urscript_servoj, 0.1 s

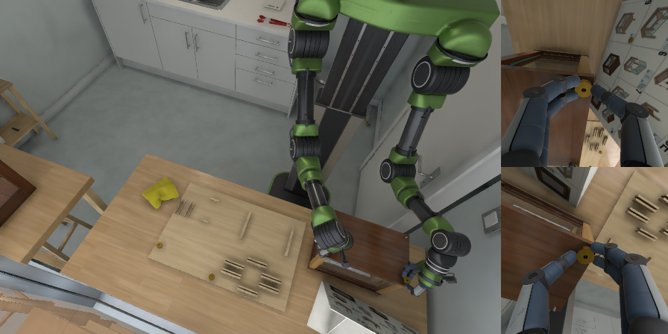R joints -25 40 61 41 -102 92, 605 99 1069, 0 0 -100, 52 -85 0, 21, tips 0 -20 146, 12 18 147, -12 18 147. L joints 20 18 97 13 -77 162, 603 390 1069, 0 0 -100, 100 2 0, 15, tips 0 18 143, 12 -14 145, -12 -15 145. Torso joints 786. Base. Camera 983 -137 2038, -53 -14 -83, -34 94 6
servoj([-0.4316, 0.6984, 1.0662, 0.7161, -1.7873, 1.6064]) # right
rq_move(213) # right
set_thumb([0.000, -0.020, 0.146]) # right
set_index([0.012, 0.018, 0.147]) # right
set_middle([-0.012, 0.018, 0.147]) # right
servoj([0.3555, 0.3138, 1.6962, 0.2189, -1.3413, 2.8321]) # left
rq_move(224) # left
set_thumb([0.000, 0.018, 0.143]) # left
set_index([0.012, -0.014, 0.145]) # left
set_middle([-0.012, -0.015, 0.145]) # left
set_torso([0.786])
set_base([0.000, 0.000, 0.0000])

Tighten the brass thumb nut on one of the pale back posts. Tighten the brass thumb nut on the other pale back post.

servoj([-0.4337, 0.6181, 1.2076, 0.6794, -1.6186, 1.9041]) # right
rq_move(249) # right
set_thumb([0.000, -0.008, 0.141]) # right
set_index([0.012, 0.010, 0.144]) # right
set_middle([-0.012, 0.008, 0.143]) # right
servoj([0.3940, 0.3428, 1.6541, 0.4318, -1.4420, 2.4937]) # left
rq_move(255) # left
set_thumb([0.000, -0.004, 0.133]) # left
set_index([0.012, 0.005, 0.138]) # left
set_middle([-0.012, 0.006, 0.137]) # left
set_base([0.000, 0.000, 0.0002])
